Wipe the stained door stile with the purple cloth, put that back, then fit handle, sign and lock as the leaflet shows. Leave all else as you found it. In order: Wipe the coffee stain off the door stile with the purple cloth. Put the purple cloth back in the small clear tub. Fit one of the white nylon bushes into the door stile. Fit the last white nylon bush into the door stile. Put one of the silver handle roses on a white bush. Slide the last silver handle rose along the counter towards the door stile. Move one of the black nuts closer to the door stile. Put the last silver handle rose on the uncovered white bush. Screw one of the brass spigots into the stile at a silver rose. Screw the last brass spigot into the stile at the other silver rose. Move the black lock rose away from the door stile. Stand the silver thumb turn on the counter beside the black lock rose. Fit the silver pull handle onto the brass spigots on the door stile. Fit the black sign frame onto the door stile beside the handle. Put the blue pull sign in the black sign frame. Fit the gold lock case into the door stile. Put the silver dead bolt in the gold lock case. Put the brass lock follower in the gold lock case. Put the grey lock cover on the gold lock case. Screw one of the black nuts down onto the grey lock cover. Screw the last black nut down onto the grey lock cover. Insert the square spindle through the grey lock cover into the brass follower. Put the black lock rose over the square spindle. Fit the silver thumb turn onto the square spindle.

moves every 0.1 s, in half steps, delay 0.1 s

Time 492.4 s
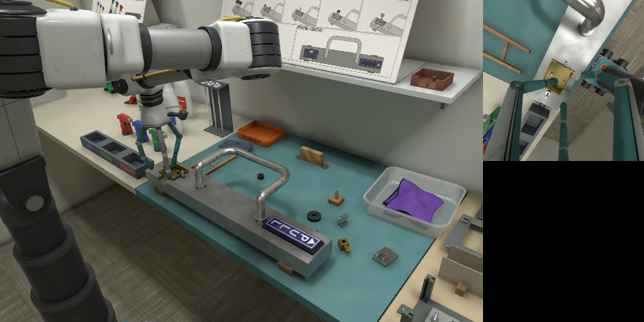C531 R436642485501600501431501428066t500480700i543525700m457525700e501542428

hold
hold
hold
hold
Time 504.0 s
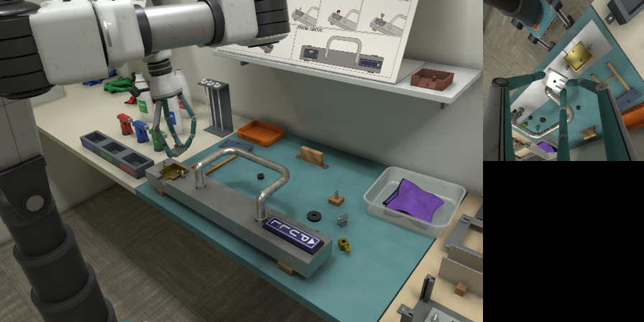C531 R446626483511599489556503583035t500451699i510505699m489505700e500534431

R454586528504528495500
R475566513504516498500
R487542505
R494522501
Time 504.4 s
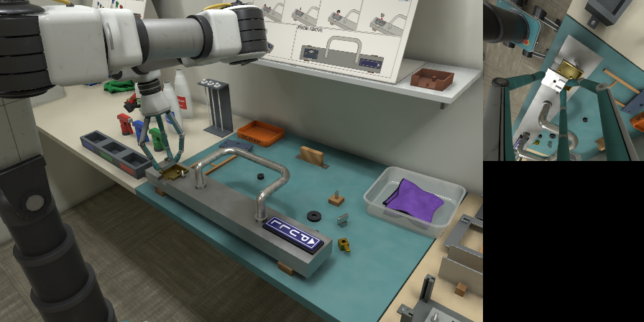C531 R439639488512599489569500573035t500451699i510505699m490505700e495542436

hold
hold
hold
hold
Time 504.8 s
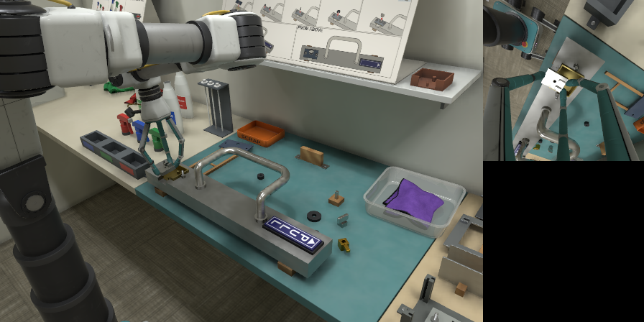C531 R438642488511599489569500572035t500451699i510505699m489505700e494544436

hold
hold
R500498500
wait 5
R498500501497500499500
R499502503496498497500
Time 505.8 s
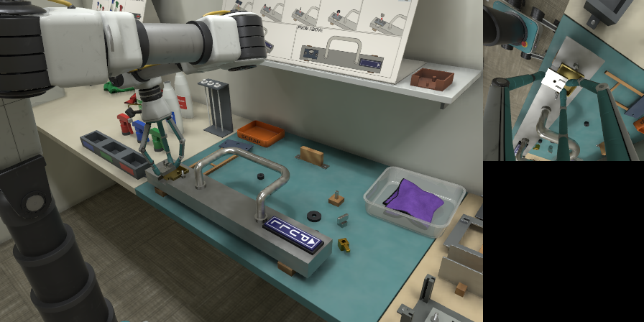C531 R438642488511599489569500572035t500451699i510505699m489505700e494544436

R499504503495498498500
R499504503
R499502503497500499500
R498502501497500499500
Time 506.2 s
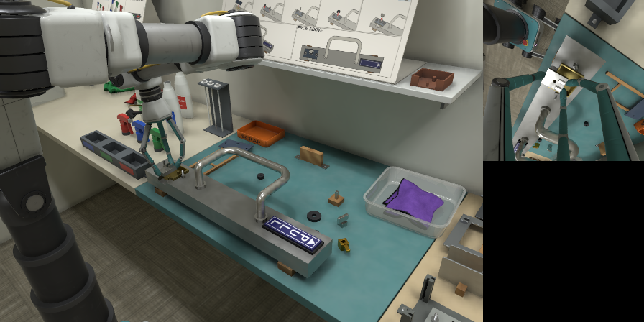C531 R439643488512598487569501573035t500451699i510505699m490505700e493544437

R498502501
R497504499
hold
hold
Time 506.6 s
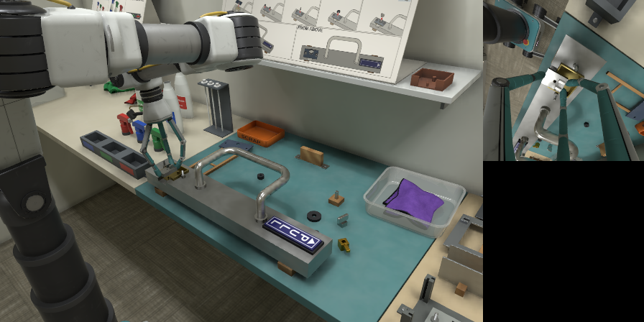C531 R439644488512598486569502572035t500451699i510505699m490505700e493545438

R496498502
R495498503
R493498504
R493498504
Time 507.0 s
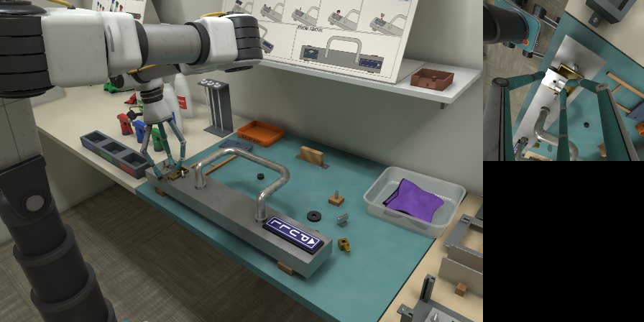C531 R439644488512598486569502572035t500451699i510505699m490505700e492545438

hold
R496502502
R497504499
R497504499
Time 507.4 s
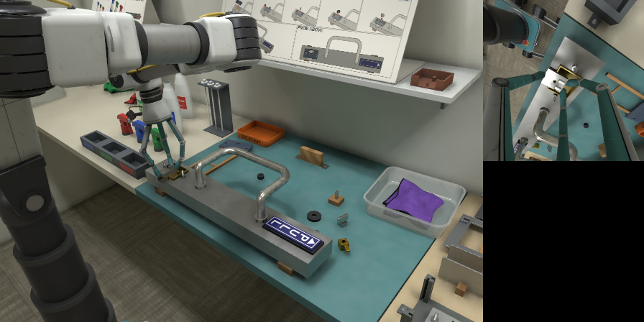C531 R438644489512598486569502572035t500451699i510505699m489505700e492545438

R497504499503500501500
R497504499504500503500
R497504499505500504500
R497504499
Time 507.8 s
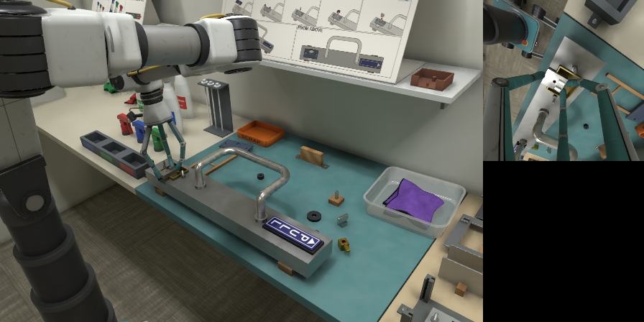C531 R439645489512598487569501573035t500451699i510505699m489505700e492546438

R497504499505500504500
R500502500506500506500
R502502499509500509500
hold
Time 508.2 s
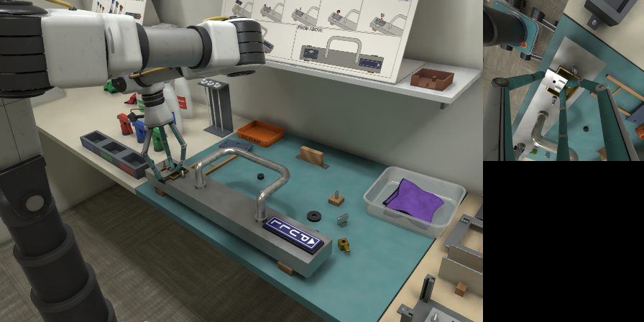C531 R439646489509599489569502573035t500450699i509505699m489505700e494547435

hold
hold
hold
R499498498503500505500
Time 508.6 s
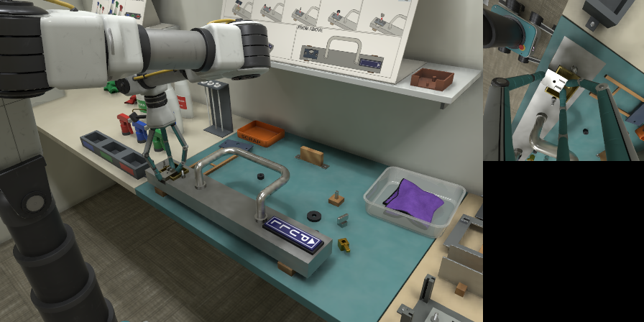C531 R439647489506600492568501573035t500450699i509505699m489505700e496547433

R501500497507500508500
R501500497507502510500
R501500497507502508500
R499500498505500504500
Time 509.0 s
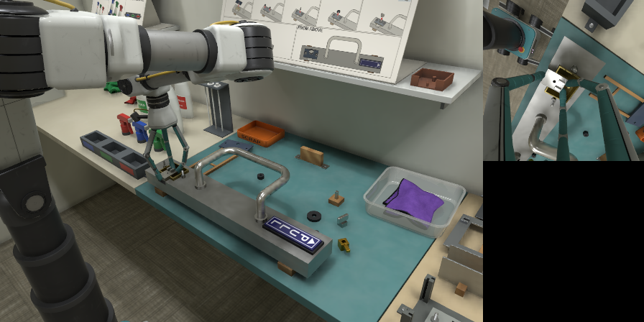C531 R439647489502600495569502573035t500450699i509505699m489505700e499548429

Re507496492
R496500497
R496500497
R495500496
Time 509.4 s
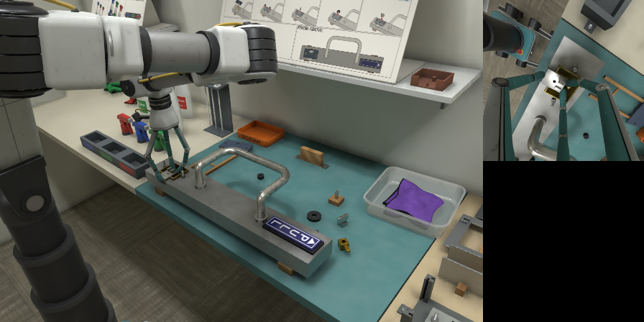C531 R439647489501600497568502573035t500450699i509505699m489505700e499548428

hold
R495498496
hold
hold
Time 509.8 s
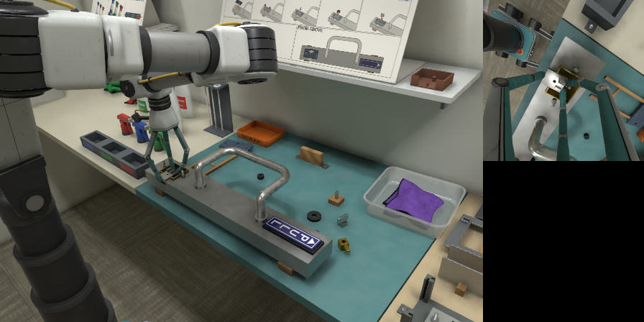C531 R439648488501600497568502573035t500451699i509505699m489505700e499548428

R498500501
hold
R499500503
hold
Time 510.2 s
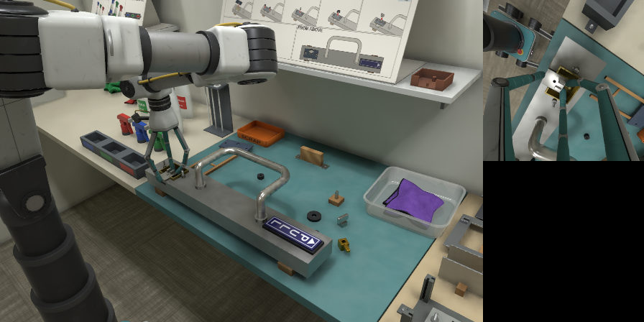C531 R439648488501600497568502573035t500450699i509505699m489505700e499548428

R498500501
R497502499
R497504499
R497506499
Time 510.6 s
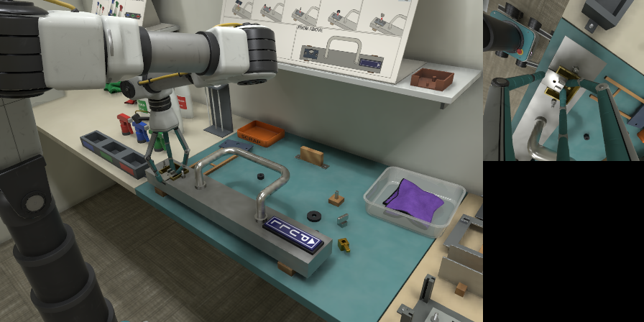C531 R439648488501600497568502573035t500450699i509505699m489505700e499549428

R497506499
R497504499
hold
hold
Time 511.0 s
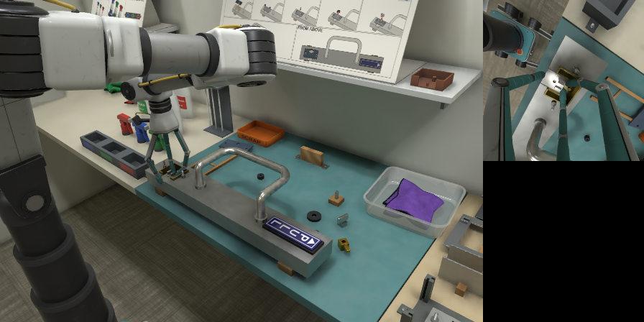C531 R439650488501600497568502573035t500450699i509505699m489505700e499549428

hold
Rt500491500i506503499m494504500
Rt500487500i505503499m495503499
Rt500486500i505503499m495503499
R497500499t500497500i507504500m493504500
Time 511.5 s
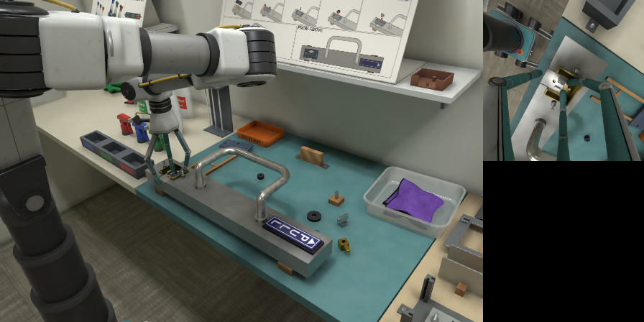C531 R439650488501600497568502573049t500438700i513507698m486507698e499549428

R498500501t500506500i509505501m491504501
Rt500508500i512506503m490504503
R498500501t500505500i511505503m491502503
Ri511503503m493500503
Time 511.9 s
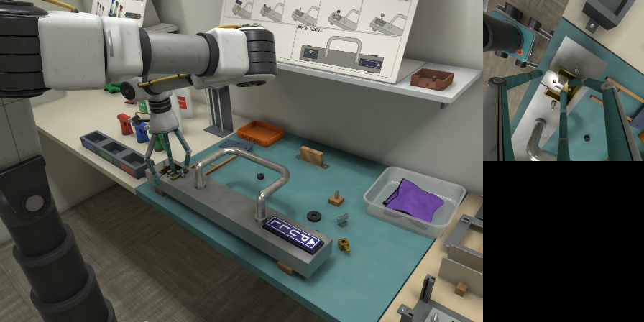C531 R439649488501600497568501573047t500445700i514510698m484509699e499549428

Rt500501500i511502503m493499503
Ri511500503
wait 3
R497488499i503502502m497502500
R497472499i504503502m496502499
R497460499i505503502m495503499
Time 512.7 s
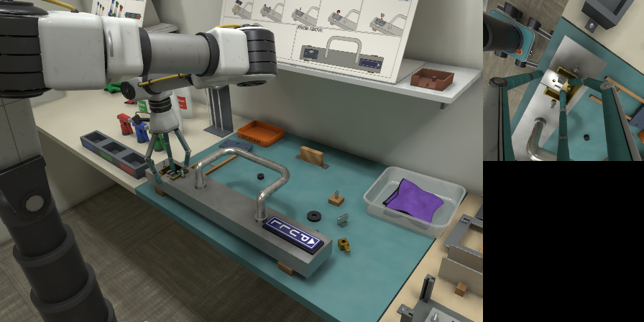C531 R439649488501600497568501573047t500445700i516509699m484508700e499549428

R496458500i501501500m499501499
R495468498t500501500i499499499m501500500
R497482499i498499499m502500500
hold
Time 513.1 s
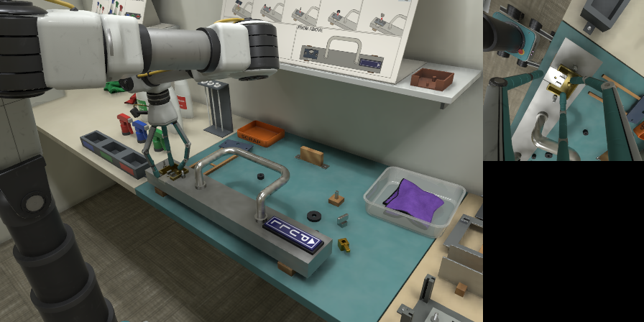C531 R439643488501600497568502573052t500446700i519511700m481510699e500546428

Ri499499500
hold
hold
Rt500519500i498499500m503499500
Rt500516501
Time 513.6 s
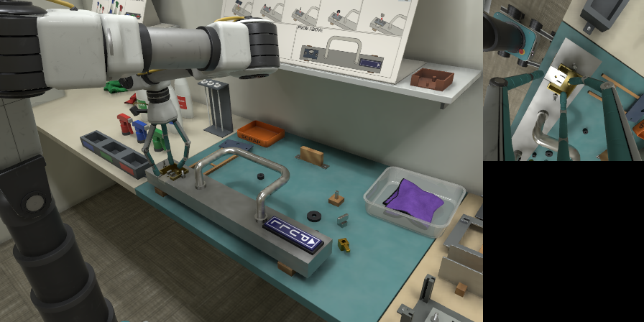C531 R439642488501600497568502573046t500452700i517509700m483510699e500546428

Rt500515501
Rt500514500i499500500
Rt500515500
Rt500515499
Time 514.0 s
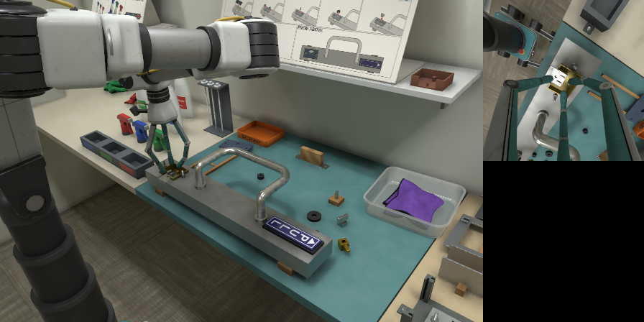C531 R439642488501600497568502573030t500472700i516509699m485509699e500546428

Rt500512499
hold
Rt500504500
hold
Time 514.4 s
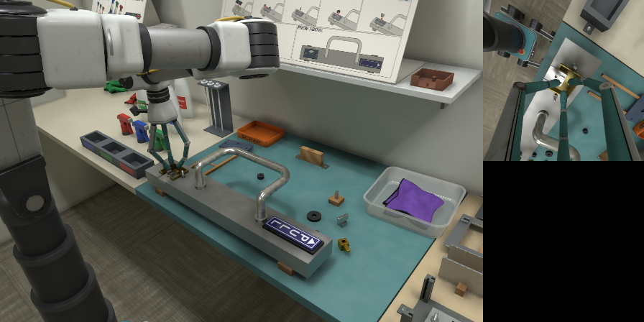C531 R439642488501600497568502573020t500487700i515509699m485509699e500546428

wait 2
R503478496500498500500i498499500m502499500
R511454492500492500500t500502499i497498499e515464490
R530422479500480500500t500507497i491495497m508495497
R551404463502464499500t500499500i498499500m502499500
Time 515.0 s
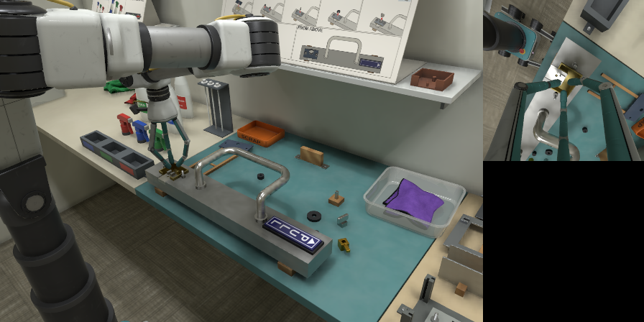C531 R439640488501600497568502574017t500487699i514508699m486508699e501544427

R573404446503450501500t500502499i496498499m504498499
R592418434501438502500t500496502i502501502m498501502
R605444425501428502500i502501501
R614470420501422502500t500497501e551460360
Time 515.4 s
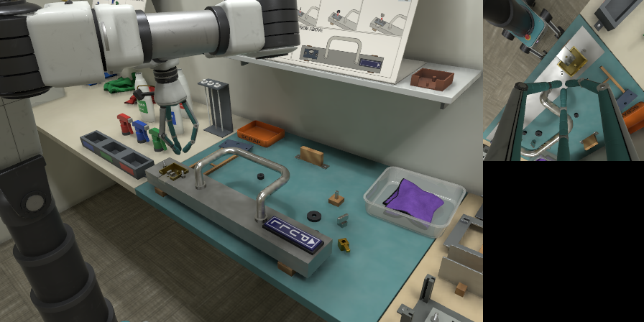C531 R450625481501600499548500588009t500490698i509505698m490506698e509533415

R618488415503418501500e541472354
R620496414503418501500e532474353
R620498414502416499500
R621498416502416499500
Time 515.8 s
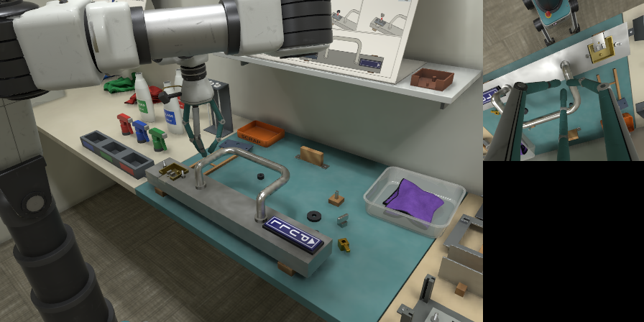C531 R472622466500600501499499600014t500487699i512507699m489507699e518526386

R621498416504416498500
R620498414504416498500
R620498414503416496500e487490364
R620496414503416496500e480494376
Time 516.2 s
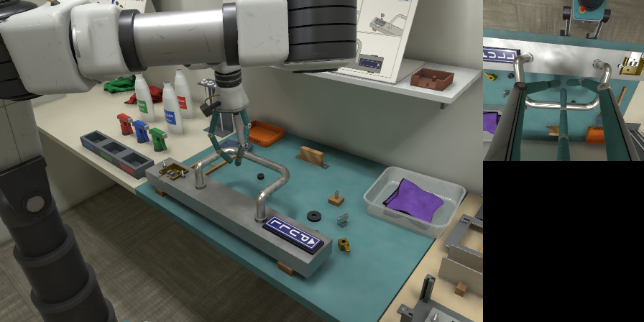C531 R490622454499600503458497591014t500487699i512507699m489507699e518525368

R621496416504416495500e477492383
R620498414504416495500
R620500414504416495500
R620504414504416495500
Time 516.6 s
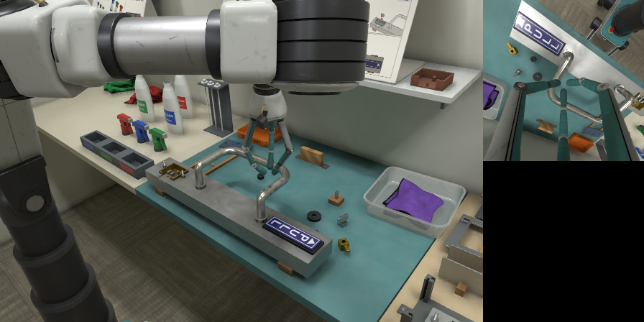C531 R510622440499600505422496562014t500487699i512507699m489507699e515524348

R615522419503420494500
R608544423503424494500
R595574432503434494500
R582598442502442495500
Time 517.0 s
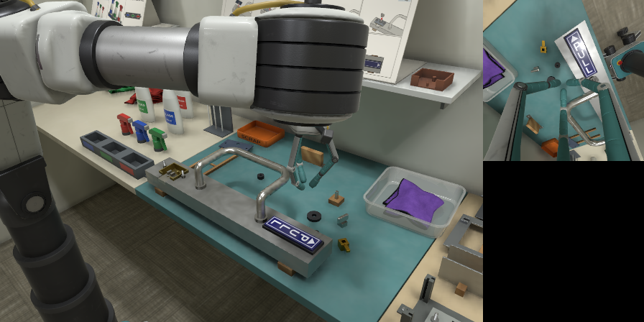C531 R530625427498600507402497521014t500487699i512507699m489507699e511526336

R571612450502450495500e504522511
R560616456502456495500e509518520
R542600468503470496500
R523578480503482496500
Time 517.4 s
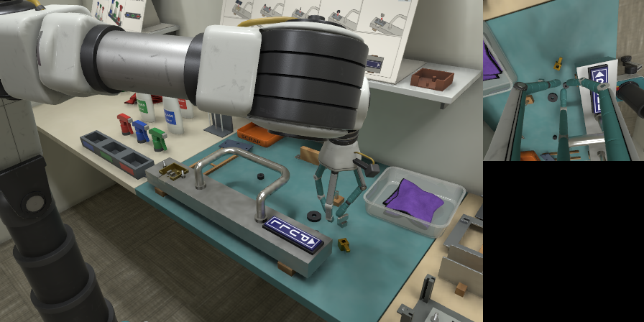C531 R544645417498600508401499488014t500487699i512507699m489507699e511530338

R509544491
hold
hold
hold
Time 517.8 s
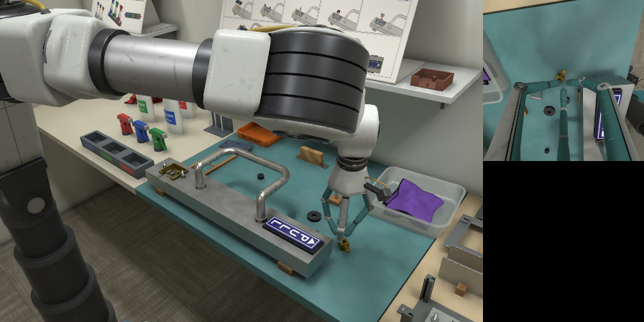C531 R547653415498600508402500482014t500487699i512507699m489507699e512531339

R496498502
hold
Rt500487500
hold
Rt500488500
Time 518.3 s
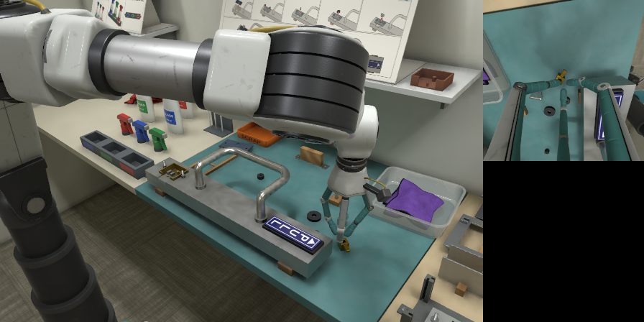C531 R547653415499600509402500482016t500483699i512507699m489507699e512531339

hold
hold
hold
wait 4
R496512500
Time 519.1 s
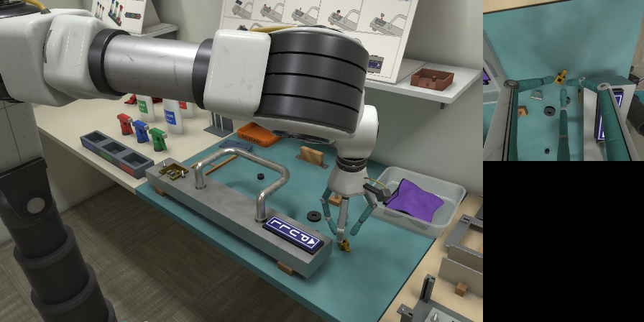C531 R547653415499600509402500482024t500471700i512507699m489507699e512531339

R495526503
R495536503
R496534502
R497524499
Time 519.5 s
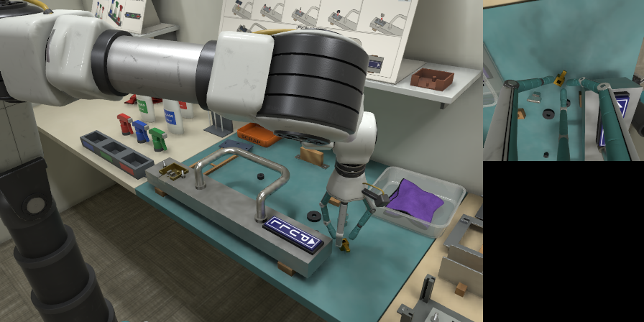C531 R546658416498600508402500482024t500471700i512507699m489507699e513533342

hold
hold
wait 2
Rt500506500i495497500m505497500
hold
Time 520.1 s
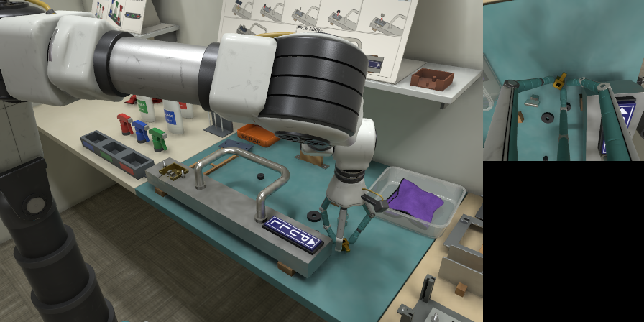C531 R546660416499600509402500482024t500471700i512507699m489507699e513534343

Rt500506500i495497500m505497500
Rt500507500i495497500m505496500
Ri495496500m506495499
Rt500508499i494495499m506494498
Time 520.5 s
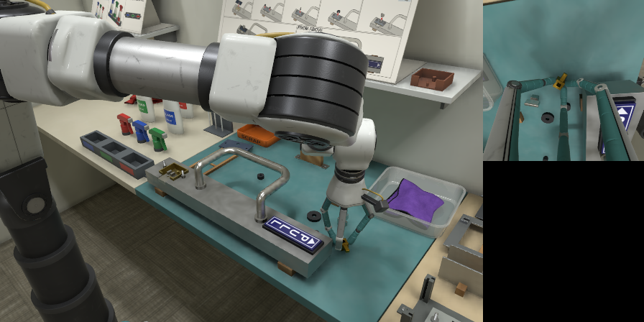C531 R546660416499600509402500482015t500475700i508505700m493505700e513534342

Rt500511497i494493497m506493496
Rm504493497
Rt500512497i496493497m503493497
hold
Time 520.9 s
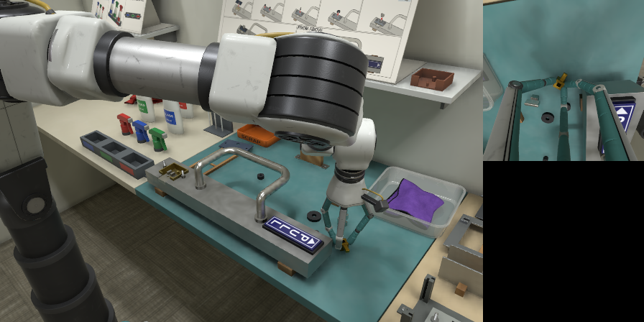C531 R546660416499600509402500482013t500476700i506505700m494505700e513534342

hold
R500490500
R504482500
R508476498
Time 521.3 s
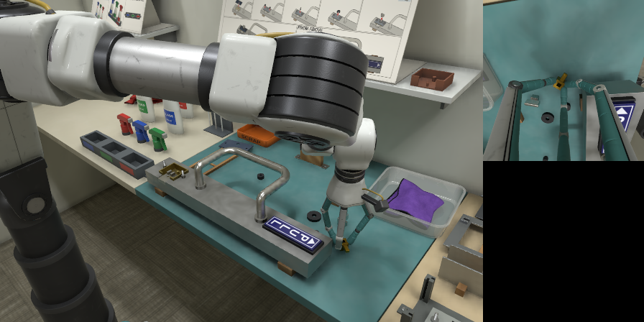C531 R547659416499600508402500482013t500476701i506505700m494505700e513533342

R508476498
R505482497
R502488499
hold
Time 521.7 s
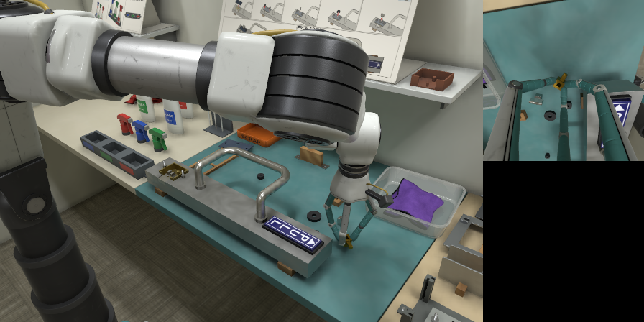C531 R548656415499600509402500482013t500476701i506505700m494505700e512533341

hold
hold
R496476500
R496452500
R497414499
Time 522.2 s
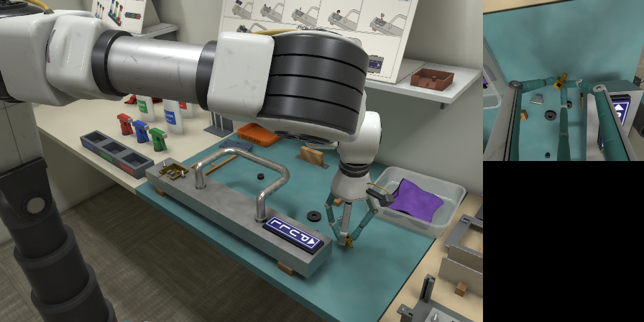C531 R548656415498600509402500482013t500476701i506505700m494505700e512532341

R497386499e486468462
R496364502
R489358506
R466374521498506501500
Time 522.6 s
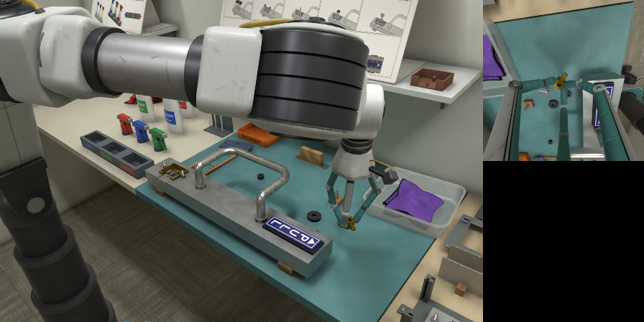C531 R548640415499600509402501482013t500476701i506505700m494505700e510528335

R438398541498514501500
R408436561498522501500
R391466575498526501500
R381486583498528501500e521492543
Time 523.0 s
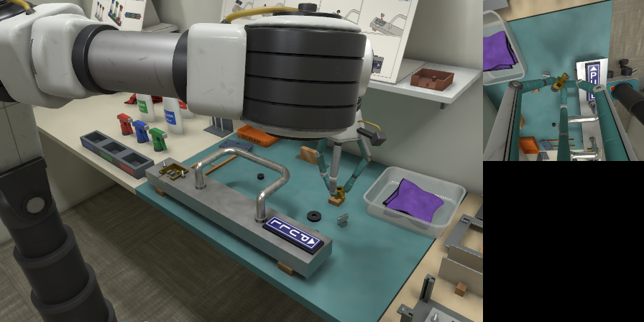C531 R541622421499600509401500489013t500476701i506505700m494505700e509525332

R379496584498530501500e524492557
R378498585500530500500e526492565
R377498583500530500500
R377498583500530500500
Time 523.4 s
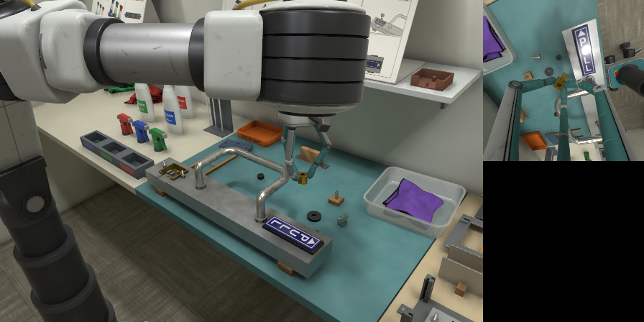C531 R519621436501600508400501507013t500476701i506505700m494505700e514524344

R377496583501530502500
R377498583501530502500e522500599
R378498585501530502500e517502607
R377498583500530500500e514502618
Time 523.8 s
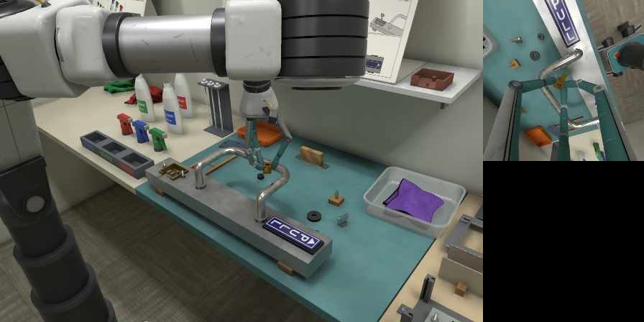C531 R500621450502600507403500524013t500476701i506505700m494505700e518524361

R377498583500530500500e507506626
R377496583502528499500
R378496585503528501500
R377496583503530501500
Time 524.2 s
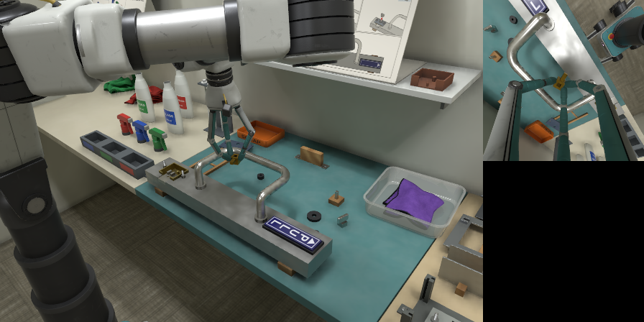C531 R480621464504600507408501540013t500476701i506505700m494505700e518525384

R377498583501530502500e474510637
R377498583501530502500
R377498583501530502500
R377498583503530501500
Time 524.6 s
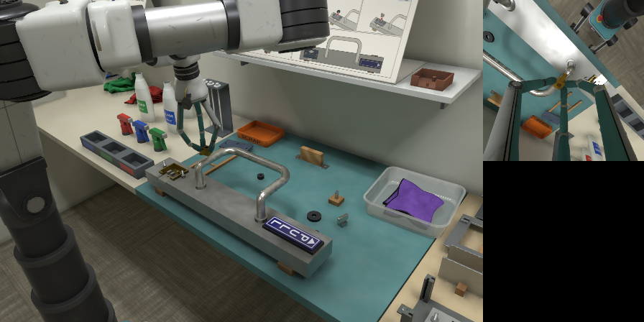C531 R460621477504600506416500555013t500476701i506505700m494505700e513527408

R382504580502528499500
R400536568502524499500
R426570547502518499500e452552574
R455590527
